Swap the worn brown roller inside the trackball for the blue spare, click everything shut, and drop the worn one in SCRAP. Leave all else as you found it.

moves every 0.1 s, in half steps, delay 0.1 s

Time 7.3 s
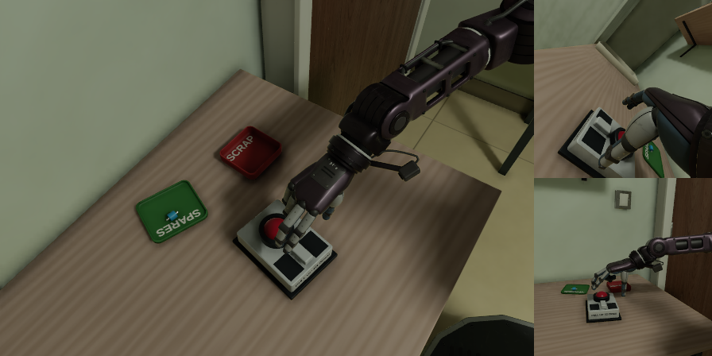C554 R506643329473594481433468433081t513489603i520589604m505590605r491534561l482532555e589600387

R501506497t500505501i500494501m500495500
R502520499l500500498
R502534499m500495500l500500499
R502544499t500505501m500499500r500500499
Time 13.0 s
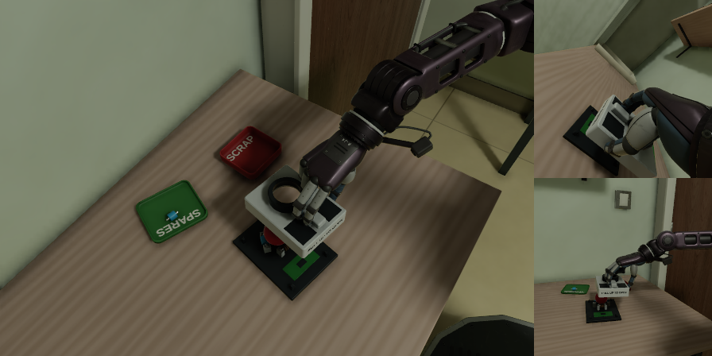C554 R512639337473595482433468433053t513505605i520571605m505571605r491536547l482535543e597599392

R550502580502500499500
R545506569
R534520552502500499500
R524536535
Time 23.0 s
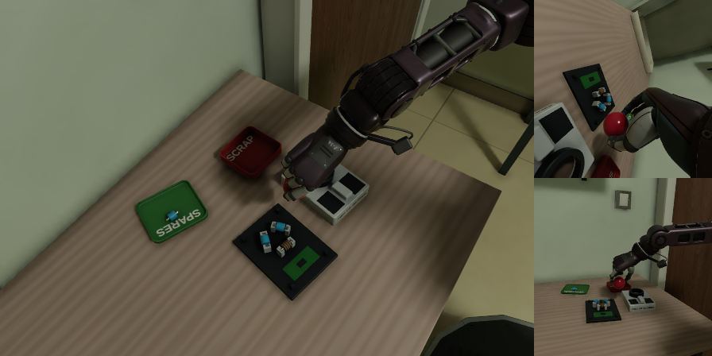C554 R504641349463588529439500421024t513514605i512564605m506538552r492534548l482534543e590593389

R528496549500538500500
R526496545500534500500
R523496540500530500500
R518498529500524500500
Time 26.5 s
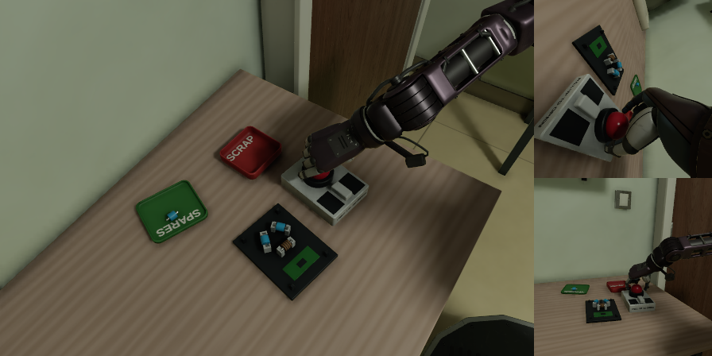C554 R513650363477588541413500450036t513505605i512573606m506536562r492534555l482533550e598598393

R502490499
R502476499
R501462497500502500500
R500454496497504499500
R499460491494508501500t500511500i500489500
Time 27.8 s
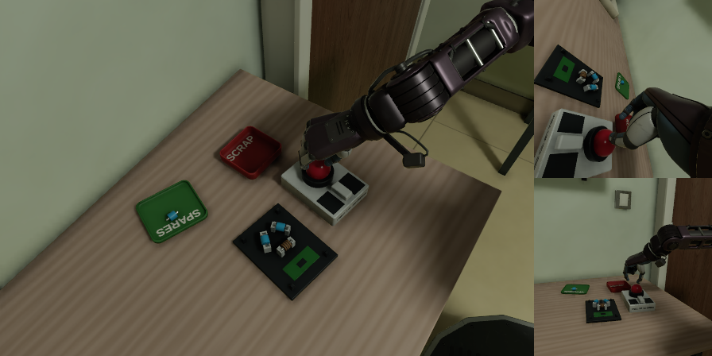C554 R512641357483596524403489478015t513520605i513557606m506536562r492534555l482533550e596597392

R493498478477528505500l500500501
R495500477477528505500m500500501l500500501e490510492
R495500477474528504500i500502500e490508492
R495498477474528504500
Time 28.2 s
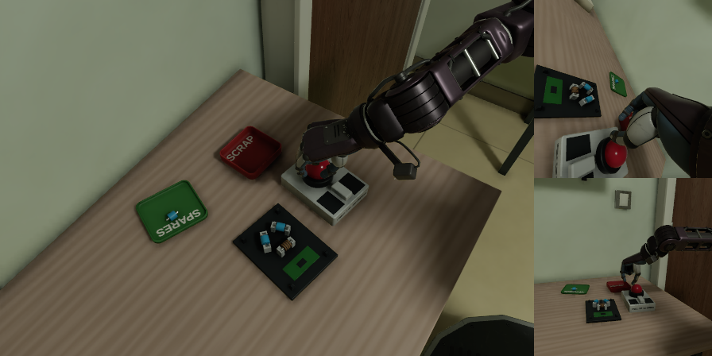C554 R510641353484598511401484500011t513522605i513556605m505536562r491534555l482533550e593600390

R495498477476528503500
R495500477476530503500
R495500477476530503500
R495500477476528503500
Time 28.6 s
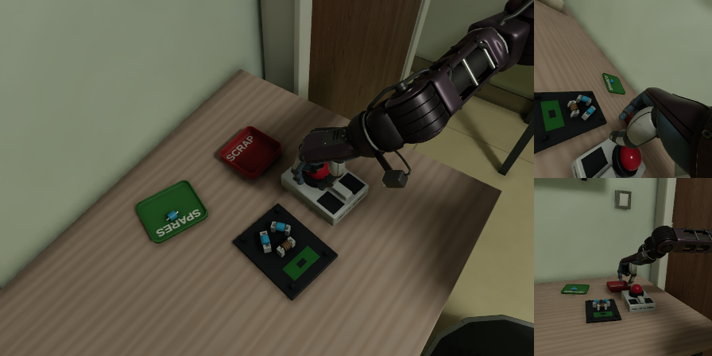C554 R509641348483598497404484524012t513522605i513557605m505536563r491534555l482533550e591603388

R495498477476528503500
R495498477476528503500e488510489
R495500477477528505500e488498491
R495500477477528505500e485488491
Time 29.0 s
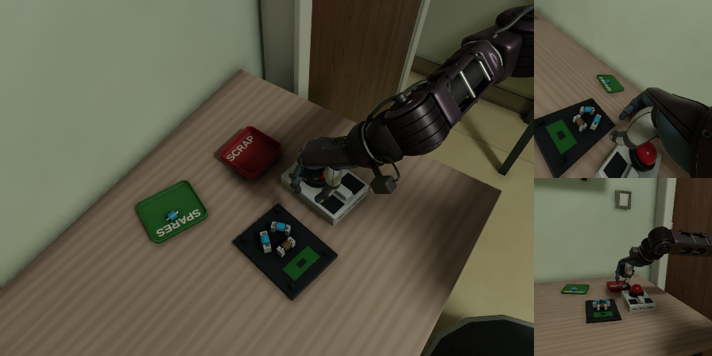C554 R508641343478596484411488545012t513522605i513557605m505536563r491534555l482533550e589606386

R497500476476528503500e484488489
R498500478476528503500e488492491
R497502480479526504500e488490491
R497512483483520503500e488490491
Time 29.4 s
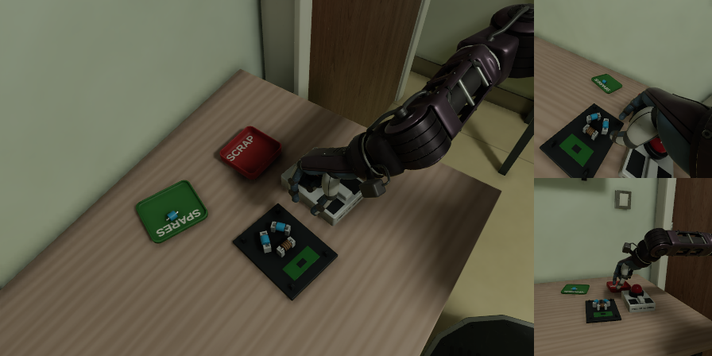C554 R506641339471592473423495563012t513522605i513557605m505536563r491534555l482533550e586604384

R499524487488514500500e491494494
R499534491493508500500e494502494
R500538496e497510495
R501532497498502501500
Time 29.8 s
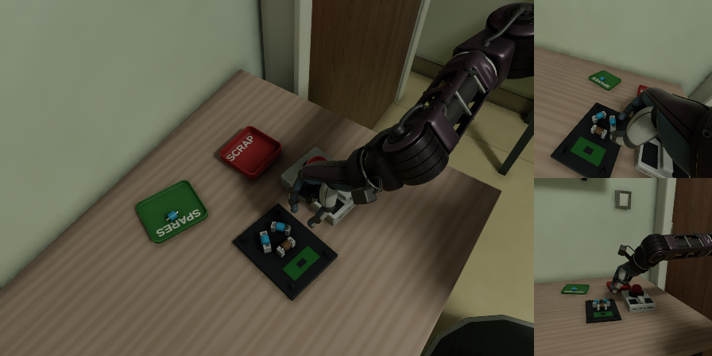C554 R506644336467589468430500571012t513522605i513557605m505536563r491534555l482533550e584603382

hold
hold
hold
hold
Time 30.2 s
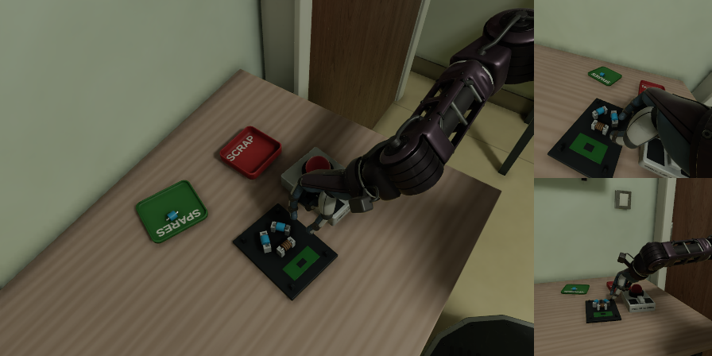C554 R505650336466588467431500572012t513522605i513557605m505536563r491534555l482533550e584605382

R501500497
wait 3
R494504490
R484510482
R474516474
R470518471
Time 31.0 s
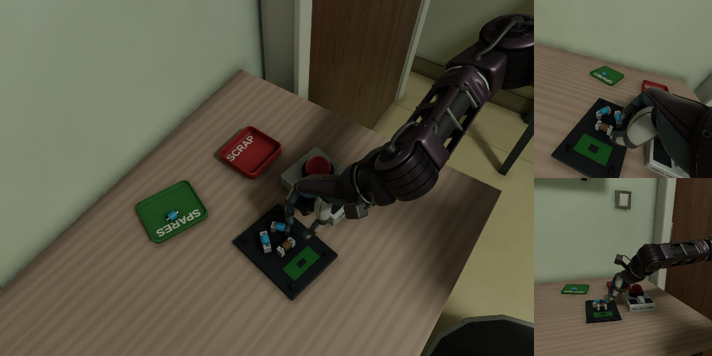C554 R503651334467588467431501572012t513522605i513557605m505536563r491534555l482533550e582606380

R476520477
R487520487501498502500t500506500i500496500
R496522493
R500520496t500506500i500496500
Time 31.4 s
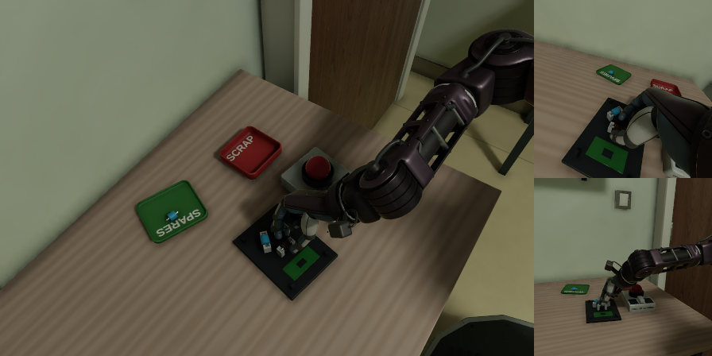C554 R499655330466588467430500572009t513524605i513555605m505536563r491534555l482533550e579609375

R501512497t500505500i500495500
Rt500505500i500495500
Rt500501500i500498500
Rt500506498i501495498m500500499l500500499
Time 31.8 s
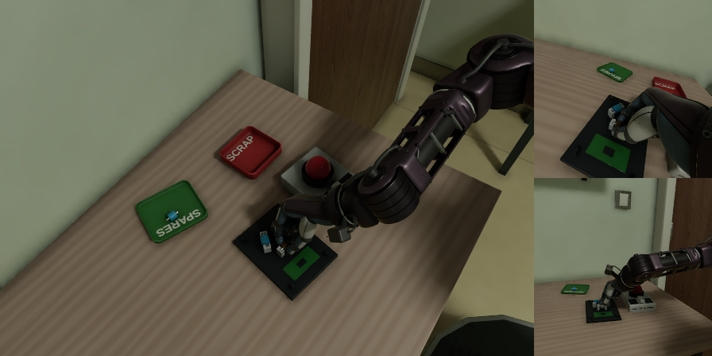C554 R499658330466588467430500572003t513529605i513552606m505536563r491534555l482533550e579611375

Rt501512496i502489496m500500497r500500498l501500498
Rt501516494i502486494
Rt501515494m500500497r500500497l501500498
Rt501515494i502486495m500500497l501500498
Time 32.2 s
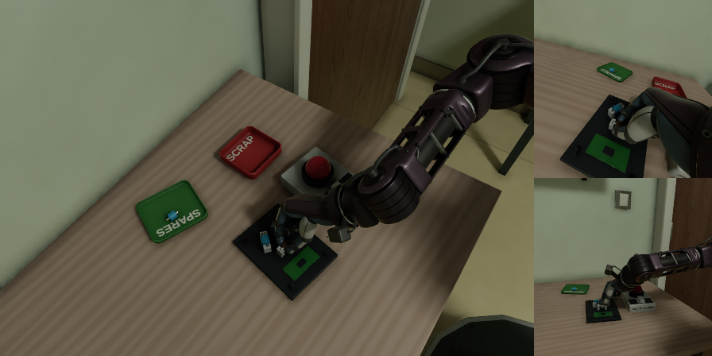C554 R499658330466588467430500572001t513530605i513551605m505537560r491533554l482533549e579611375

Rr500500498
Rm500500497r500500498l500500498
hold
Ri503485495m500500497r500500498l500500498
hold
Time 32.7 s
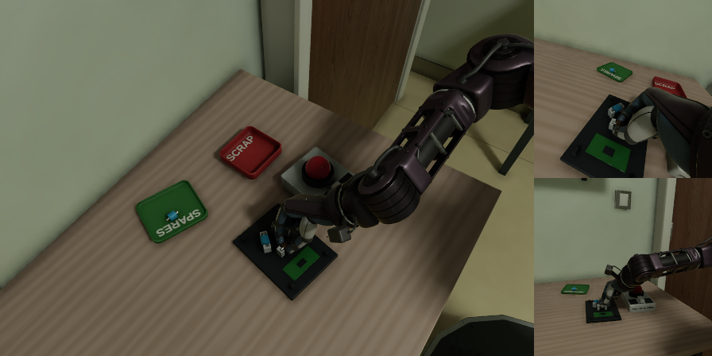C554 R499658330466588467430500572001t513530604i513551605m506537556r491533551l482533546e579611375

R501494497m500500498r500501498l500501498
R501486497
R501474497e498482504
R501466497m500501499r500501498l500501499e496474505
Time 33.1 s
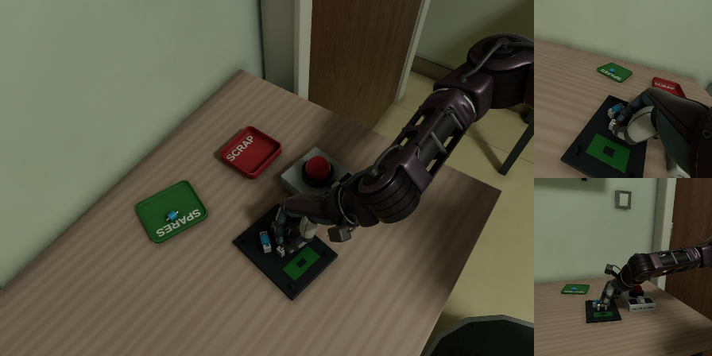C554 R499657330466588467430500572001t513530604i515550605m506537554r492534549l482534544e579610375

R501464497
R502470499
R502478499
Rt503514495i501485494r500501499
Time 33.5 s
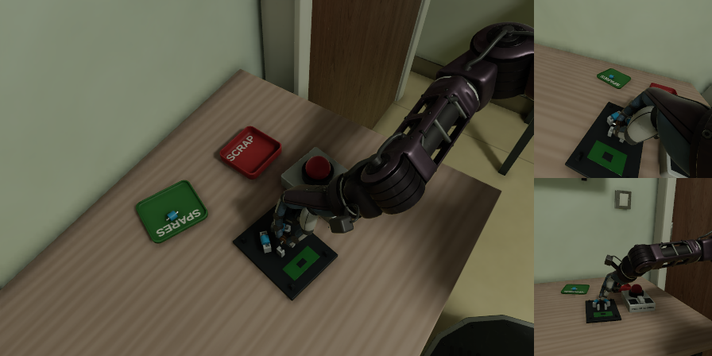C554 R499650330466588467430500572001t512530604i515551606m506538553r492535547l482535543e578606376

hold
hold
B503503500
B510513502
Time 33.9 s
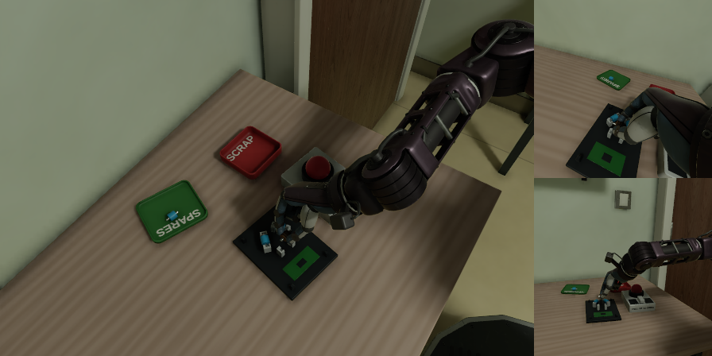C554 R499649330466588467430500572001t513530604i513551605m506538553r492536547l482535543e578605376

B520526504
B528536505
B532540505
B530537505
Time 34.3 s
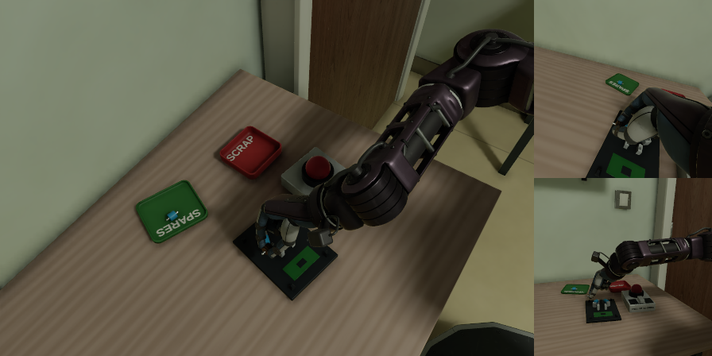C554 R489649322466588467429500571001t513530604i513550605m506538553r492536547l482535543e567605368

B522528504
B511514502
hold
hold
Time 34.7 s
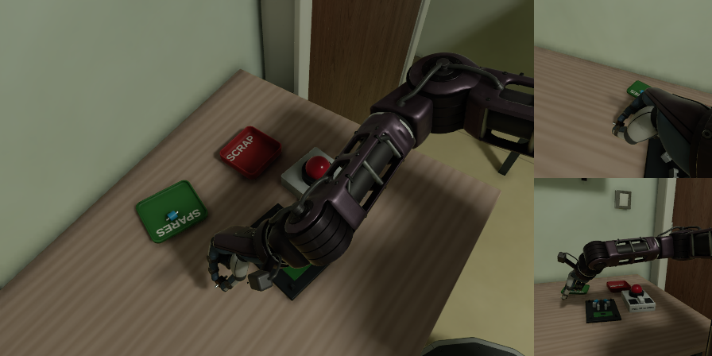C554 R474650311467589467429500570001t513530604i513550605m506538553r492536547l482535543e553605360

hold
hold
hold
hold
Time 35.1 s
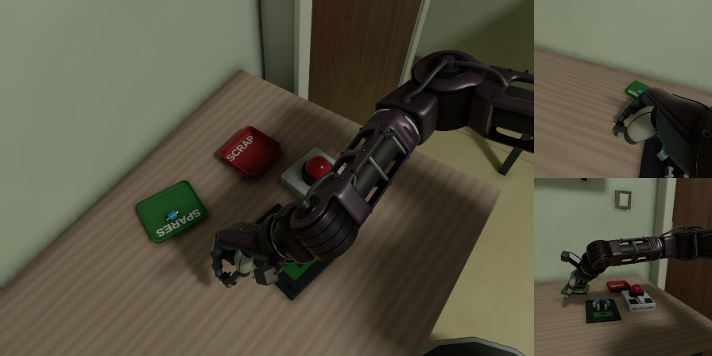C554 R476649313467588466429500570001t513530604i513550605m506538553r492536547l482535543e554605360

hold
R502506499500496500500
R499516498500490500500
R499528498500484500500
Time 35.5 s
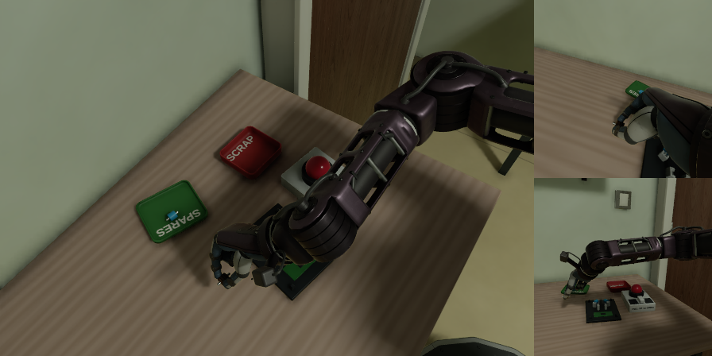C554 R475650313467588466428500569001t513530604i513550605m506538553r492536547l482535543e554605360

R499534498500480500500
R497534499500482500500
R499532498500486500500
R501530497500492500500
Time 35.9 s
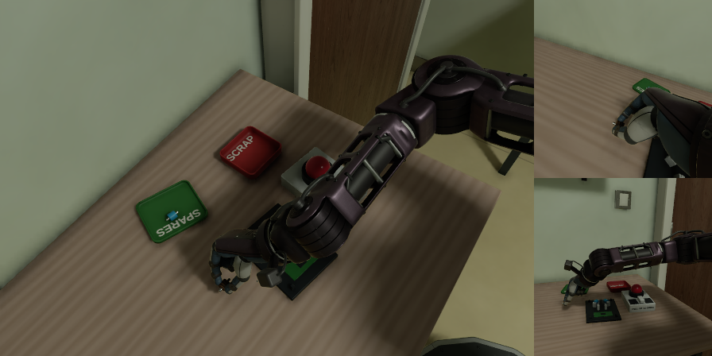C554 R475656313472588462420500560001t513530604i513550605m506538553r492536547l482535543e556608361

R502526499501496502500
R501516497
Rt502511497i502489496
Rt500504499i500496499
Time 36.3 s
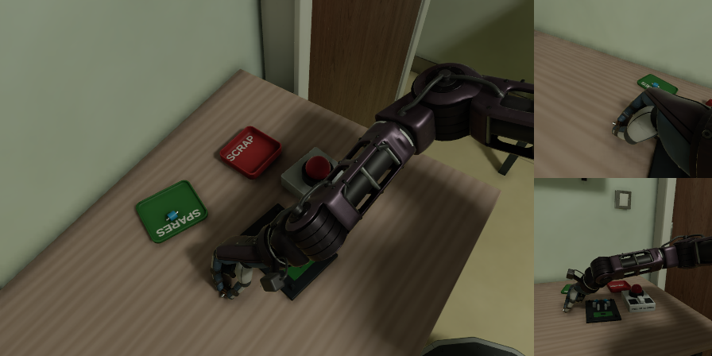C554 R475661313473588461418500557001t513530604i513550605m506538553r492536547l482535543e556611361

Rt500499500i500501500
Rt500497500i500503500
R502500499t500495500i500505500
Rt500492500i500507500m500500502r500500503l500500501
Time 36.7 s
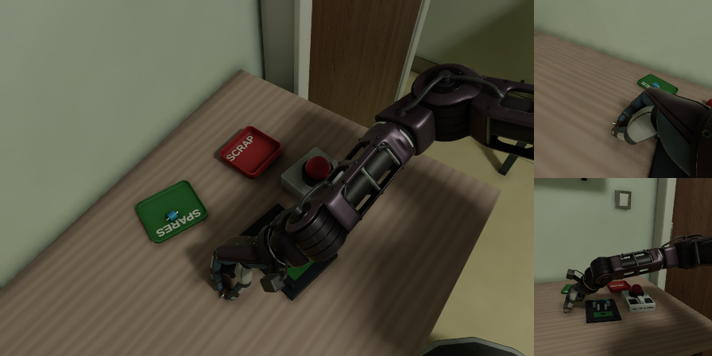C554 R475661313473588462418500557004t513528605i513552606m506538553r492536547l482535543e556611361

Ri499505500m500499506r500499503l501499504
Ri500502500m500498506r500498506l500499504
Rm500499506r500500504l500499502
Rm500500502r500500502l501499503
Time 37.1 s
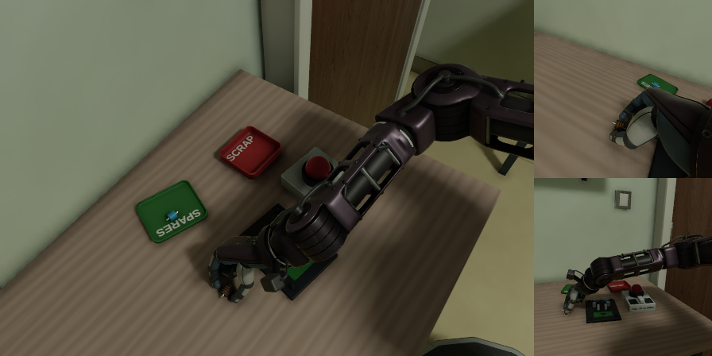C554 R475661313473588462418500557014t513521605i513558605m506536558r492534550l482534546e556611361

Rm500500502r500500502
Rm500500502l501499502
Rl500500501
Rr500500502l500500501
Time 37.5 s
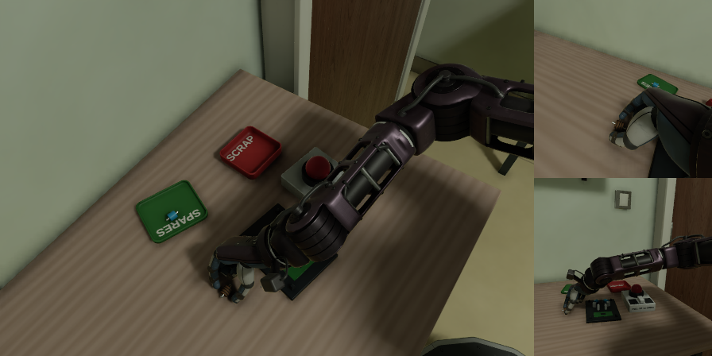C554 R475661313473588462418500557014t513520604i513558606m506536561r492534554l483533549e556611361

hold
hold
R501484497
R499470498e496476505
R497456507500502500500
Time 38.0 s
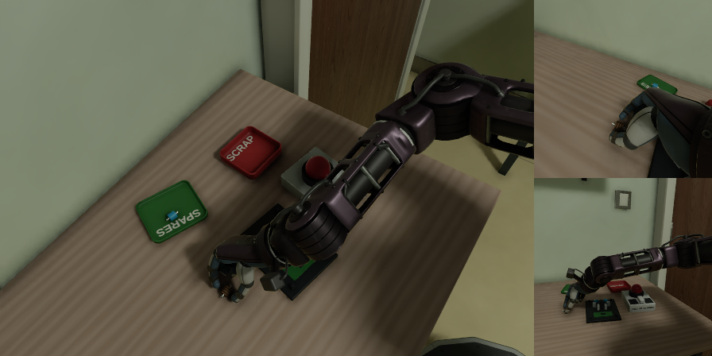C554 R475660313473588461418500557014t513520604i513558606m506536562r492534555l482533550e556611361

R492456517t500501500
R483464534500506500500
R473480552500510500500
R466494570500514500500
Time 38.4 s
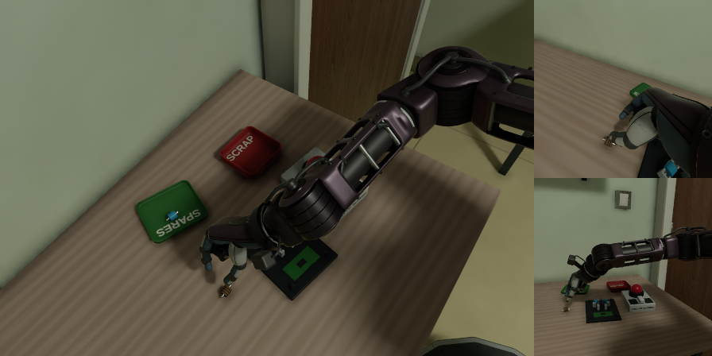C554 R472652318472588462420500559014t513521604i513558606m506536562r492534555l482533550e556606363

R457498583500516500500
R454498590500518500500
R453500591500518500500e490490492
R457500583501516502500
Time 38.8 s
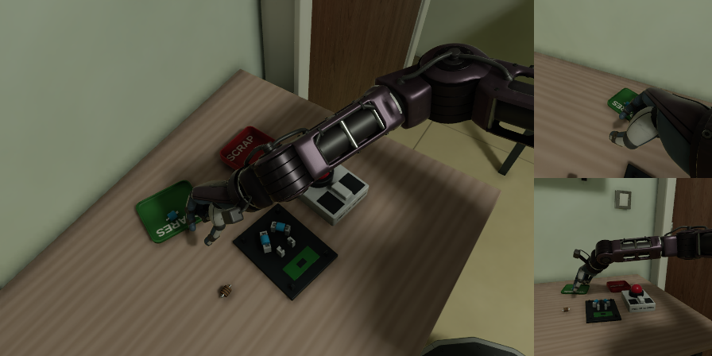C554 R463652335468588465427501568013t513521604i513558606m506536562r492534555l482533550e556605363

R463498573503514501500
R474498556503512501500
R481498538500508500500
R492500517
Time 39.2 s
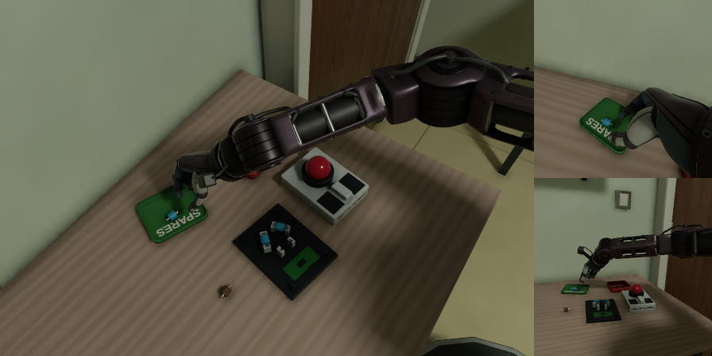C554 R456652349465588469433500574013t513521604i513558606m506536562r492534555l482533550e554604360

hold
hold
hold
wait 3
R493504493i500499500
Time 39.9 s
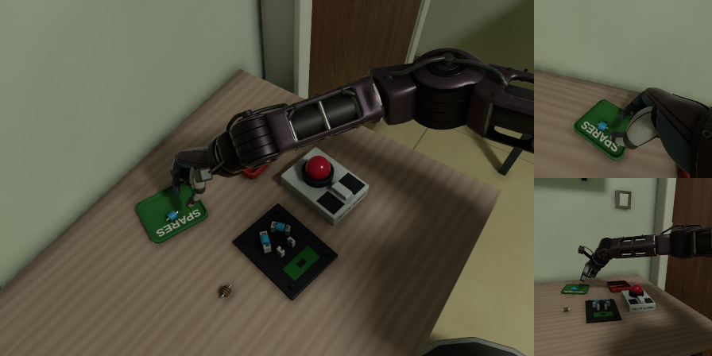C554 R456652351465588469434500575013t513521604i513558606m506536562r492534555l482533550e553604360

R483510487501498502500
R473516479501496502500
R472520477500494500500
R479520482
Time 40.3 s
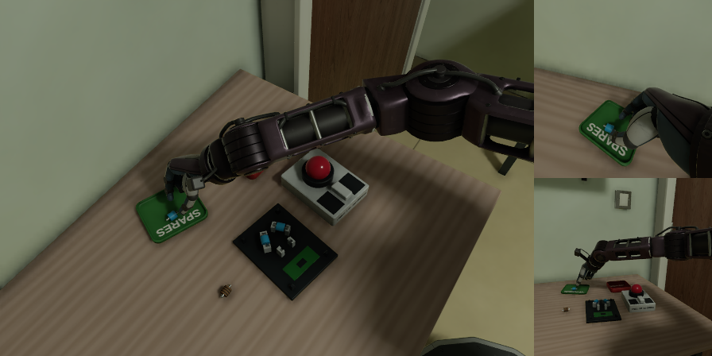C554 R452655348465588468432500574013t513521604i513557606m506536562r492534555l482533550e550605356

R488520489t500505500i500495500
R495520496
R501518497t499505500i500494500
R501510497t499504500i500494500
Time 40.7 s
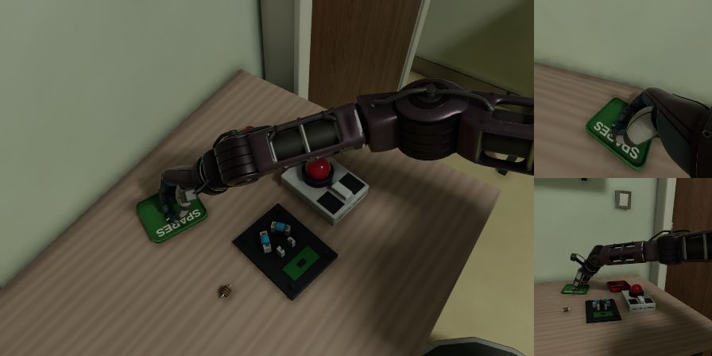C554 R449659347466588467431500573007t513525605i513553606m506536562r492534555l482533550e547608350

Rt499504500i500495500
R501500497t500502500
Rt501505498i501494498
Rt501511496i502488495m500500498r500500497l500500498
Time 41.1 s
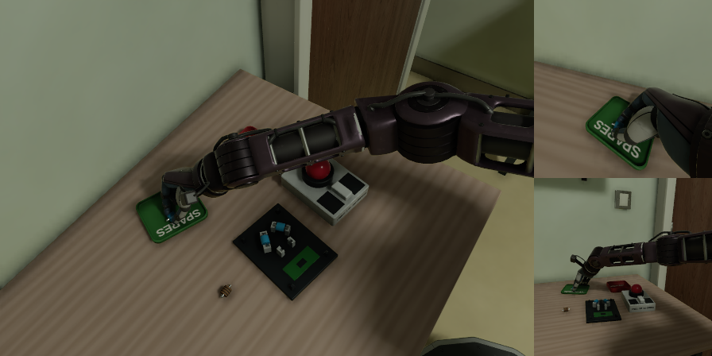C554 R449660347466588468432500573004t512527605i513550606m506536562r492534555l482533550e547609349

Rt502515494i503485493m500500497
Ri502486494l501500498
Rt501516495m500500497r500500498l501501498
Rt501515495m500500497r500500498
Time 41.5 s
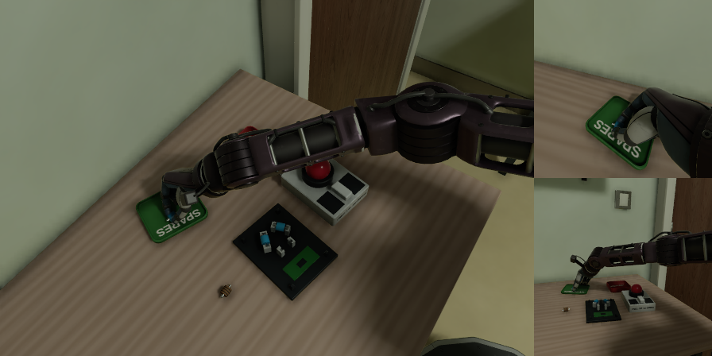C554 R449661347466588468432500573002t513528604i513548605m506536559r492534553l483533548e547609349

Rr500500498l500500498
hold
Rt502515495m500500497r500500498l500500498
hold
R502490499
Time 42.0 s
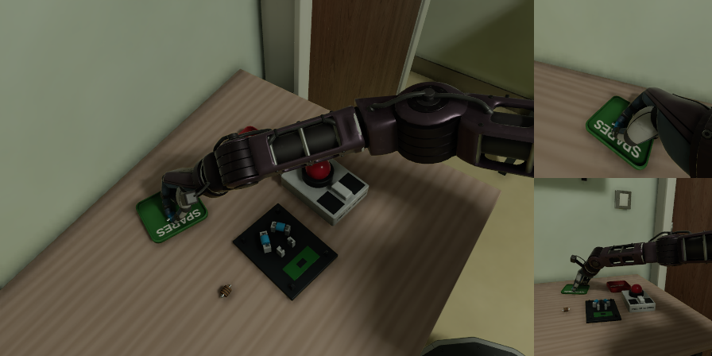C554 R449660347466588468432500573002t513528604i513548605m506536556r492534550l482533545e547609349

R502478499m500501498r500501498l500501499
R507460496
R515450493
R530452491e523466545
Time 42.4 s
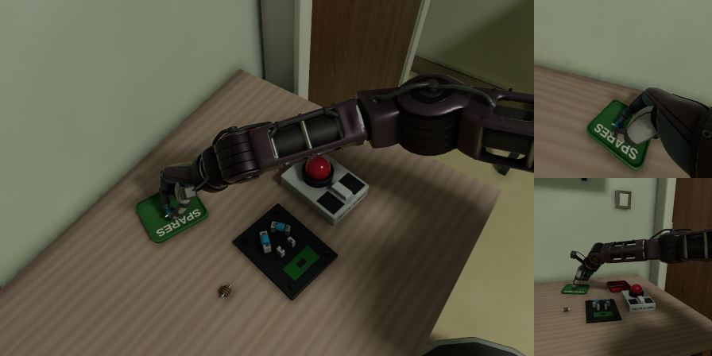C554 R450655347466588468432500573003t513528604i513548605m506537553r492535548l482534544e548607351

R547464485r499501499l500501499e533474553
R567480479500498500500e544488560
R587492474e556500564
R600500471e559502560
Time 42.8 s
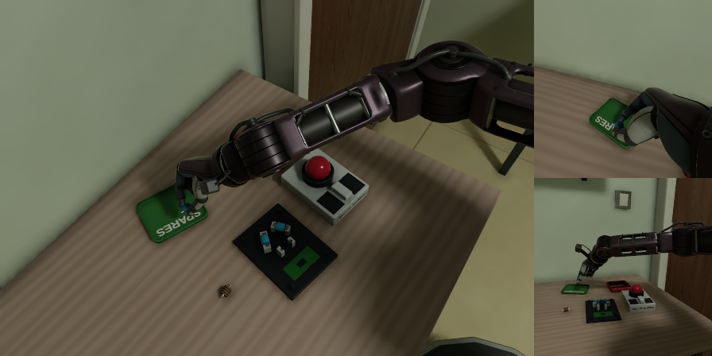C554 R460649343465588468431500573003t513528604i513548605m506537553r491536547l482535543e554602361

R603500469e560498555
R605502468
R607502467
R600502468
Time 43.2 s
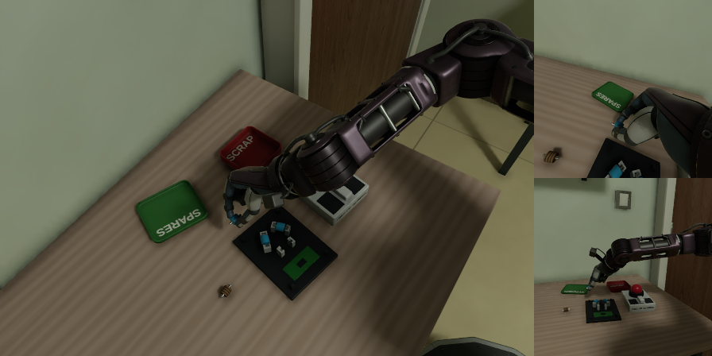C554 R481649338465588468431499573003t513528604i513548605m506537553r491536547l482535543e566602372

R591502472
R572502476
R553502483e526498515
R533500489
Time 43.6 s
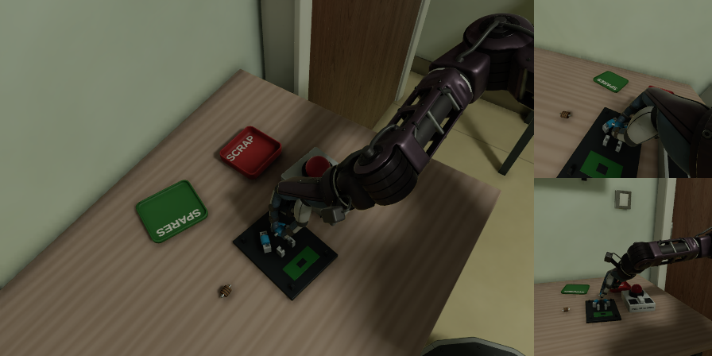C554 R498650332465588467431500573003t513528604i513548605m506537553r491536547l482535543e576604378

R515500493
hold
R501500497502498499500
hold
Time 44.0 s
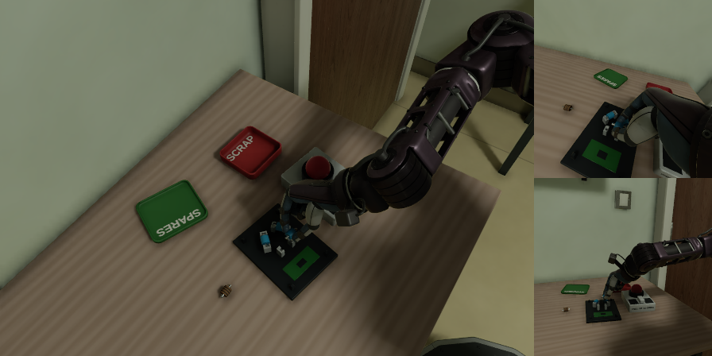C554 R501650332466588467431500572003t513528604i513548605m506537553r491536547l482535543e577604379

hold
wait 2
R495508496
R490518492
R492524491
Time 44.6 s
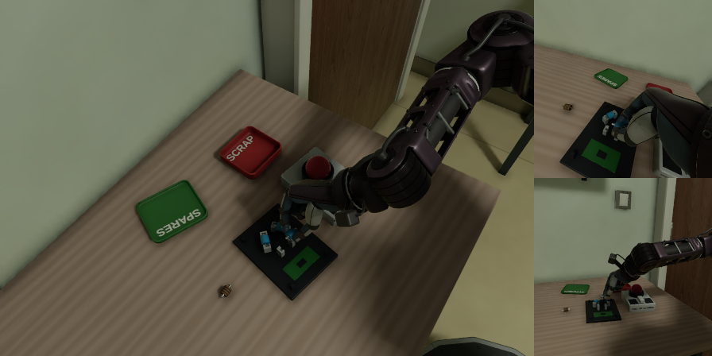C554 R500650332466588468430500572003t513528604i513548605m506537553r491536547l482535543e577604379

R495520492
R497516495
R498516497
R501516497
